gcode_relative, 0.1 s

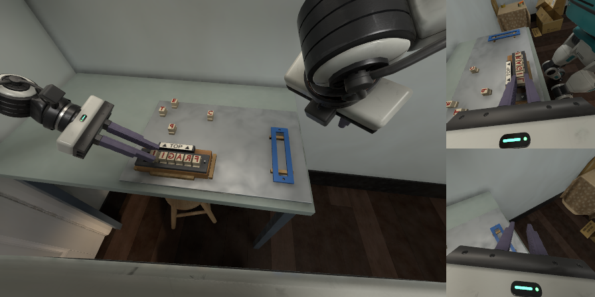R 420 -200 195, 48 -47 -74, -70 -72 0, 35. L 395 197 72, -1 -79 -62, -100 7 -6, 21. Base. Camera 143 4 443, 59 3 -80, 5 -100 0

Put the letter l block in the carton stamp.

T2 G91 G1 X0.8 Y-0.8 Z-1.3 A1.7 B0.9 C-0.1 S0.0
